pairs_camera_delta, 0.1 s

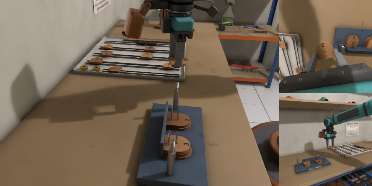R 102 -98 731, -1 87 49, 13 49 -86, 53. Camera 1213, 1 -87 -48

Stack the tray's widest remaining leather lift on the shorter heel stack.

position x=-9 y=+47 z=-77 rotation rx=-0.5 ry=+10.4 rz=+5.4 grip=-9
